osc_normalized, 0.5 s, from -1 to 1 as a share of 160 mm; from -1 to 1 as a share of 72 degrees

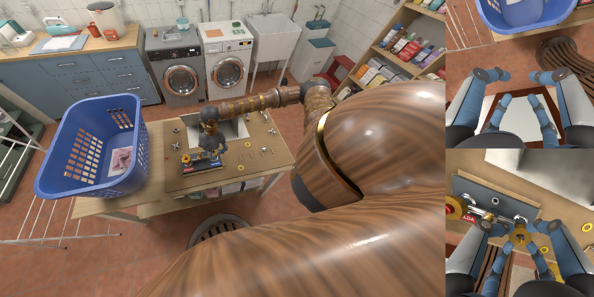R 500 -187 923, 0 0 -100, -62 -79 0, 44, tips 0 -29 178, 31 1 178, 0 34 179, -32 0 178. L 386 479 1306, 0 0 -100, 34 -94 0, 60, tips 0 40 178, 40 0 178, 0 -40 179, -40 0 178. Base. Head -28 58. Camera 95 -31 1649, 46 -25 -85, -47 -88 0

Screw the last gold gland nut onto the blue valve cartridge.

[0.003, 0.003, -0.095, 0.000, 0.000, 0.000, 0.70, 0.000, 0.000, 0.000, 0.000, 0.000, 0.000, 0.000, 0.000, 0.000, 0.000, 0.000, 0.000, 0.000, 0.000, 0.000, 0.000, 0.000, 0.000, 0.39, 0.000, 0.000, 0.000, 0.000, 0.000, 0.000, 0.000, 0.000, 0.000, 0.000, 0.000, 0.000, 0.000, 0.000, 0.000, 0.000, 0.000]
